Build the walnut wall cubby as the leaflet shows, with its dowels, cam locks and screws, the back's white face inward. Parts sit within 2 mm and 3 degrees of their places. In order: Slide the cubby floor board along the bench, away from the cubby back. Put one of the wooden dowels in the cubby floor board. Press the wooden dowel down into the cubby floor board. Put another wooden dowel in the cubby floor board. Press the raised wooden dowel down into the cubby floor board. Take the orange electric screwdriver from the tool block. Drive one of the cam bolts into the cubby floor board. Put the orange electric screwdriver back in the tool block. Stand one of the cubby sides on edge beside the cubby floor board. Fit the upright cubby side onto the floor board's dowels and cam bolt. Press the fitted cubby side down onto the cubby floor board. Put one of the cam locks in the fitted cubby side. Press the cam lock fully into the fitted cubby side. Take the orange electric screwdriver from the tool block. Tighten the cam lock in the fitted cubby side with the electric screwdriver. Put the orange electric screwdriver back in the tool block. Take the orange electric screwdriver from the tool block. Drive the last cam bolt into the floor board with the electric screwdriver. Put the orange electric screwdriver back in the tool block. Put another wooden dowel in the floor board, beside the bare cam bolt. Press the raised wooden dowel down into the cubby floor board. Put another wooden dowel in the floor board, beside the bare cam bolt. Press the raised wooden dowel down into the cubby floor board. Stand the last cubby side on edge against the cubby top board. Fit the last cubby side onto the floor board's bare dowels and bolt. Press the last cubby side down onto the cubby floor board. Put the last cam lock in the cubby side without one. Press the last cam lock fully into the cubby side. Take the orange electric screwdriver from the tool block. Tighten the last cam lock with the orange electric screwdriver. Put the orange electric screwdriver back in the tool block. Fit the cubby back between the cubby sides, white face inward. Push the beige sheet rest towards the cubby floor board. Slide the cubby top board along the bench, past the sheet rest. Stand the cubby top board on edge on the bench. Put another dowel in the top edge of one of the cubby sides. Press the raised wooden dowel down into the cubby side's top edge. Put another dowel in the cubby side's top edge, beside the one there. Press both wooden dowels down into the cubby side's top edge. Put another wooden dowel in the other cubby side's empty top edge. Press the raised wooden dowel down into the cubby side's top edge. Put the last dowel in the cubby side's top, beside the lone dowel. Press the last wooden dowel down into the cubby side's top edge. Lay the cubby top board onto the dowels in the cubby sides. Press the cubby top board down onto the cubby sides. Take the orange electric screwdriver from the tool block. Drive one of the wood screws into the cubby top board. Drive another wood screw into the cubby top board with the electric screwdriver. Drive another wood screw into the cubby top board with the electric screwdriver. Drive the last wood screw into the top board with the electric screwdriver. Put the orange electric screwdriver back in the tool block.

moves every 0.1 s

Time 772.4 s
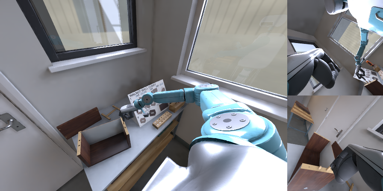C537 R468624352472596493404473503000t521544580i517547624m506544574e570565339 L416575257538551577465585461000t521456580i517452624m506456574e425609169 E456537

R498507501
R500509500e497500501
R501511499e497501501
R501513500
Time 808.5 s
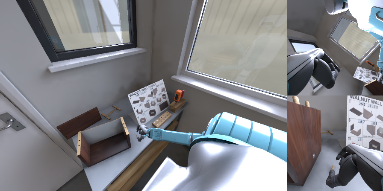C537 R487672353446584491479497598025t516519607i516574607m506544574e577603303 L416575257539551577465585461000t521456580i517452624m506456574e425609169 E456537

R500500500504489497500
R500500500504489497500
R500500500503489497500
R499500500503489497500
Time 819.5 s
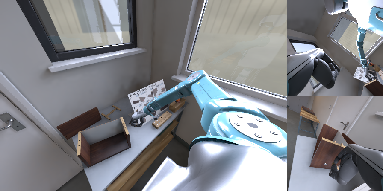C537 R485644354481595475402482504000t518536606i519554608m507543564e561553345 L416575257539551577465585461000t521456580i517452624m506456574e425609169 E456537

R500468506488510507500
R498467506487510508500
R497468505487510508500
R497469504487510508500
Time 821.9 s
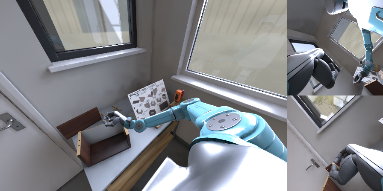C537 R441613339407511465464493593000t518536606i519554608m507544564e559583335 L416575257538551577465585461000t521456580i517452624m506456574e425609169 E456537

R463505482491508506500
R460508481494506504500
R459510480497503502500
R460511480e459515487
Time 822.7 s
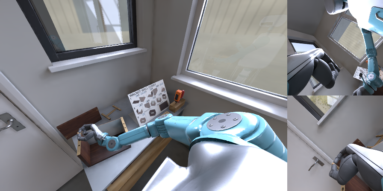C537 R409620324404501472472501596000t518536606i519554608m507544564e527598322 L416575257538551577465585461000t521456580i517452624m506456574e425609169 E456537

R487512494
R494513497
R499513499
R500511500
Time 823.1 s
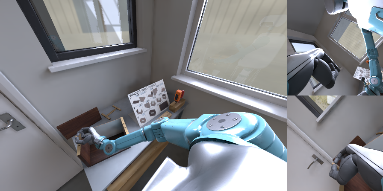C537 R405626322404501472472501596000t518536606i519554608m507544564e522600318 L416575257538551577465585461000t521456580i517452624m506456574e425609169 E456537

R500507500
hold
hold
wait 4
R501500501
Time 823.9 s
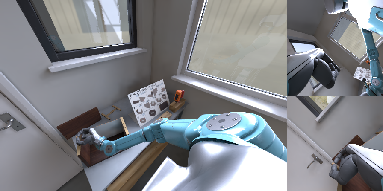C537 R405627322404502472472501596000t518536606i519554608m507544564e522600318 L416575257539551577465585461000t521456580i517452624m506456574e425609169 E456537

hold
hold
hold
R500501500499500501500
R500501500499500502500
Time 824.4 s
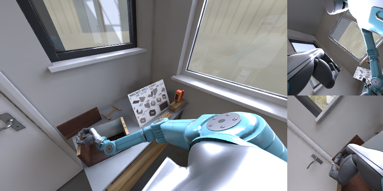C537 R405628322404500472472501596000t518536606i519554608m507544564e522600318 L416575257539551577465585461000t521456580i517452624m506456574e425609169 E456537

R500502500500500502500
R500502500500501502500
R500502499500501502500
R499502499500500502500
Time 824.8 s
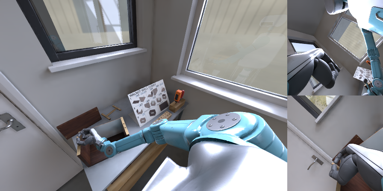C537 R405628322404498473473501596000t518536606i519554608m507544564e521601316 L416575257539551577465585461000t521456580i517452624m506456574e425609169 E456537

R499503500
R500503501
hold
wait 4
R500501500
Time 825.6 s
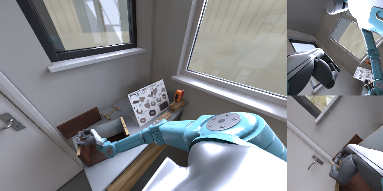C537 R405629322404497473473500596000t518536606i519554608m507544564e520601316 L416575257539551577465585461000t521456580i517452624m506456574e425609169 E456537

R499502499
R499503499
R500503500
R500503500
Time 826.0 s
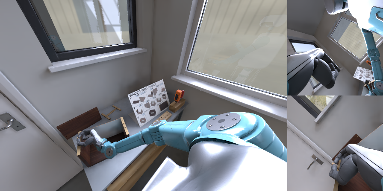C537 R405630322404497473473500596000t518536606i519554608m507544564e520601315 L416575257539551577465585461000t521456580i517452624m506456574e425609169 E456537

R500503500
hold
R500502500
hold
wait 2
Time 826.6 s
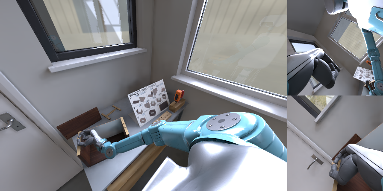C537 R405631322404497473473500596000t518536606i519554608m507544564e519601315 L416575257538551577465585461000t521456580i517452624m506456574e425609169 E456537

hold
hold
Rt500501500i500498499
Rt500500499i500499500
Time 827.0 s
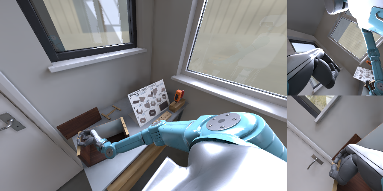C537 R405631322404497473473500596000t518536606i519554608m507544564e519601315 L416575257538551577465585461000t521456580i517452624m506456574e425609169 E456537

Rt500499500i500501500
Rt500498500i500502500
Rt500497500i500503500
Rt500497500i500503500
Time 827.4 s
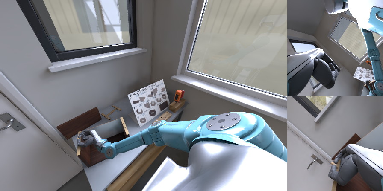C537 R405631322404497473473500596001t518534606i519556608m507544564e519601315 L416575257539551577465585461000t521456580i517452624m506456574e425609169 E456537

Rt500492502i499510500m500499504
Rt499495501m500500506
Rt499497500m500500506
Ri499502500m500500505
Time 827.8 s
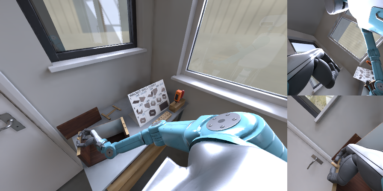C537 R405631322404497473473500596012t517528607i518565608m507544571e519601315 L416575257538551577465585461000t521456580i517452624m506456574e425609169 E456537

Rm500500504
hold
hold
hold
R500495500
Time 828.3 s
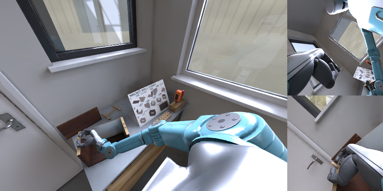C537 R405631322404497473473500596012t517528606i517566608m507544574e519601315 L416575257539551577465585461000t521456580i517452624m506456574e425609169 E456537

R500487500
R501480500e508495509
R502476500e509494511
R508477502501500499500e516494514
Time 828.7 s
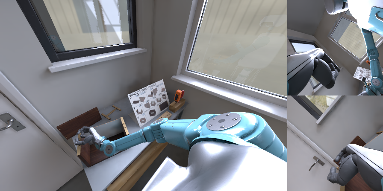C537 R405624322404497473473500596012t517528606i517566608m507544574e522600318 L416575257538551577465585461000t521456580i517452624m506456574e425609169 E456537

R520481504502499498500
R533486507502498496500
R545490510503498494500
R553492511504498493500
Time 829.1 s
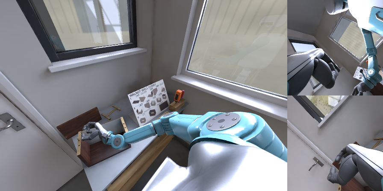C537 R418618325404504471471499596012t517528606i517566608m507544574e537596326 L416575257539551577465585461000t521456580i517452624m506456574e425609169 E456537

R555492511505498493500e552474521
R555494511505497493500
R554495513505497492500
R554500514505497491500
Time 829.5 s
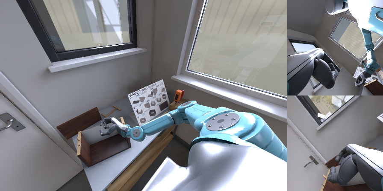C537 R441615330406517469468496595012t517528606i517566608m507544574e559584333 L416575257539551577465585461000t521456580i517452624m506456574e425609169 E456537

R553505515505497491500
R551510516506496490500 L500502504498499500500
R550514517507496489500 L499507512496497500500
R549517518507496488500 L498512523492494500500
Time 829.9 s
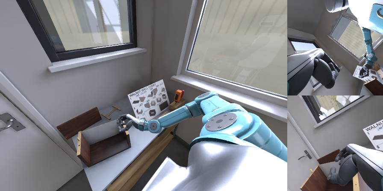C537 R464620336412534467463492592012t517528606i517566608m507544574e576571334 L415576260537553576465584458000t521456580i517452624m506456574e424609169 E456537

R548518519507496487500 L497518534488491500500
R548519519507496487500 L496521540486489501500
R548519518507497488500 L495523543485488501500
R548519519507497488500 L495523545485488500500
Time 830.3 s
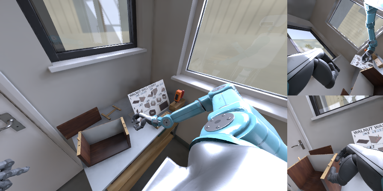C537 R484628344421552467456490590012t517528606i517566608m507544574e586561331 L413585275527567569472574439000t521456580i517452624m506456574e419608175 E456537

R546519520507496487500 L495523545485488500500e491498532
R544519523508496485500 L495524545485488501500e494499537
R542518526509495484500 L496524546484488501500e497498541
R538517528510495484500 L496524546484487500500
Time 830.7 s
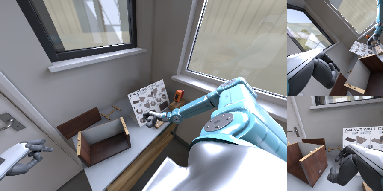C537 R504637354436571470449490585012t517528606i517566608m507544574e591554330 L411596294517581556484558420000t521456580i517452624m506456574e416607190 E456537

R532516530510495484500 L495524546485487500500
R527515530509495483500 L495524546485488501500
R524514531509496483500 L496524546484488501500e499486547
R522514531510496483500 L496524542486489501500e492481538
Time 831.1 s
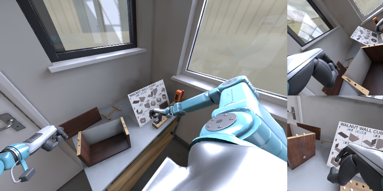C537 R517644367457587478441491580012t517528606i517566608m507544574e590552330 L409607312509592538499538408000t521456580i517452624m506456574e416603209 E456537

R521514531510495483500 L496524533489491501500e489480527
R521514531510495483500 L497524521493494500500e490485515
R522514531510496484500 L498525511496496500500e495494505
R521515529509496484500 L499524504
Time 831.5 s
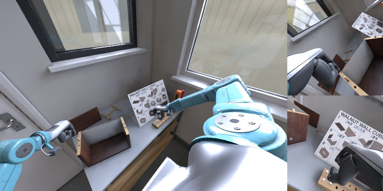C537 R527650381480597489434495575012t517528606i517566608m507544574e586553333 L407617322505596528508527404000t521456580i517452624m506456574e413597217 E456537

R521515528509495484500 L499521501
R517516524508496487500 L500516500
R512521516505497491500 L500508500
R506523508503499495500
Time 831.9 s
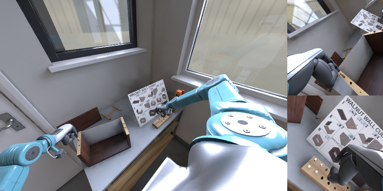C537 R534656390497600498430499571012t517528606i517566608m507544574e579556337 L407623322505596527508527404000t521456580i517452624m506456574e414598216 E456537

R502522503
R501516501501500499500
R501508500
hold
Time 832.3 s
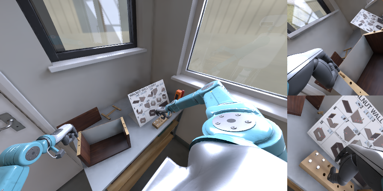C537 R535665392500600500429500571012t517528606i517566608m507544574e577562337 L407623322505596527508527404000t521456580i517452624m506456574e414598216 E456537

hold
hold
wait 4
L499502500
L499505500
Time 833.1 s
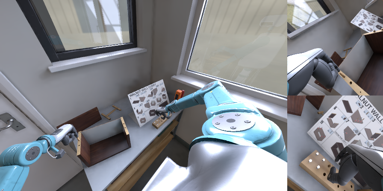C537 R535664392500600500429500571012t517528606i517566608m507544574e577562337 L407624322505596528508527404000t521456580i517452624m506456574e414598216 E456537

L499507500
L500508500
L500509500
L500511499
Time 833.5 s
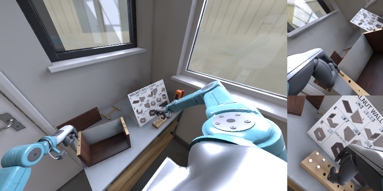C537 R535664392500600500429500571012t517528606i517566608m507544574e577562337 L407626322505596528508528404000t521456580i517453624m506456574e414599216 E456537

L500513499
L500516499
L500518499
L500520498
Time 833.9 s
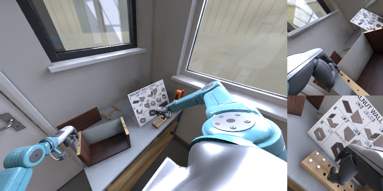C537 R535664392500600500429500571012t517528606i517566608m507544574e577562337 L406627323505595530508529405000t521456580i518454624m506456574e414599216 E456537

L500522498
L500525498i500497501
L498522498i500501500
L499515497i500499500
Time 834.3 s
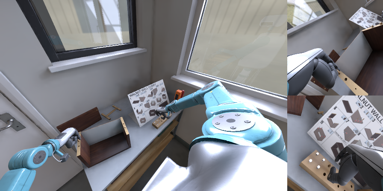C537 R535664392500600500429500571012t517528606i517566608m507544574e577562337 L407632323505595529508529405000t521456580i517451625m506456574e415600216 E456537

hold
L499515498
hold
hold
Li499497501
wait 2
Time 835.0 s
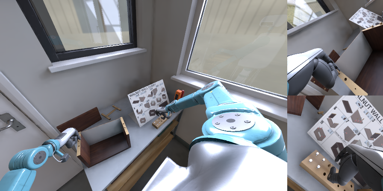C537 R535664392500600500429500571012t517528606i517566608m507544574e577562337 L406632323505595530508529405000t521456580i517452625m506456574e415600216 E456537

hold
L499515498i500499500
hold
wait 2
L500509498
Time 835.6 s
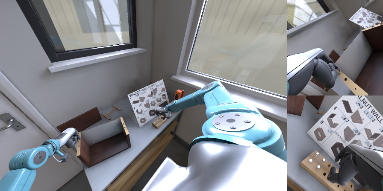C537 R535664392500600500429500571012t517528606i517566608m507544574e577562337 L406632323505595530508529405000t521456580i517453624m506456574e416600216 E456537

L500503498
L500497500i499498501
L500491500
L500488498i499497501
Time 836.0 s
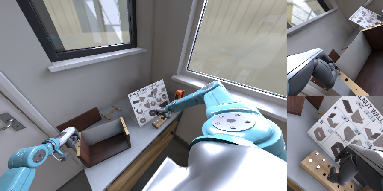C537 R535664392500600500429500571012t517528606i517566608m507544574e577562337 L407630323505596527508527404000t521456580i517452625m506456574e416600216 E456537

L499489496i499498500
L499492495
L500494496i500501500
L500497497i500502500
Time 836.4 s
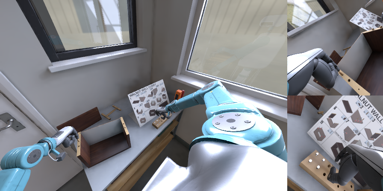C537 R535664392500600500429500571012t517528606i517566608m507544574e577562337 L407627321505596528508527404000t521456580i517450625m506456574e414599214 E456537

hold
hold
hold
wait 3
L501502499
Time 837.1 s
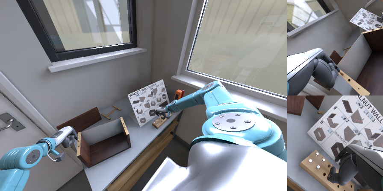C537 R535664392500600500429500571012t517528606i517566608m507544574e577562337 L407626321505596527508527404000t521456580i517453624m506456574e414599214 E456537

L501504498
L501506498
L500507499
L500509499
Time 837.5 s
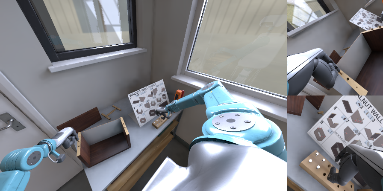C537 R535664392500600500429500571012t517528606i517566608m507544574e577562337 L407627320505596528508528404000t521456580i517453624m506456574e414600214 E456537

L500511498
L500514497
L499517497
L499519497i500498501
